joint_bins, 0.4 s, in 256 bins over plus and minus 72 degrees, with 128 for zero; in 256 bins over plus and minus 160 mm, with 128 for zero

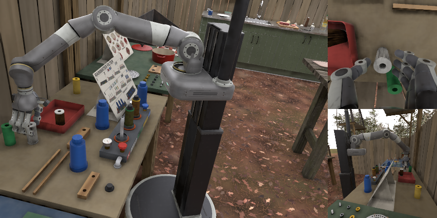R joints 11 73 24 59 -46 62 -68, 767 5 91, 0 0 -100, 41 91 0, 62, tips 0 -44 176, 30 41 178, 0 42 179, -30 41 178. Torso joints 932. Base. Camera 481 1115 813, -26 -84 -48, -97 23 12

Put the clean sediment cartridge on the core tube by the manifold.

128 128 128 128 128 128 128 65 128 138 128 128 119 128 128 118 127 128 119 128 128 128 128 128
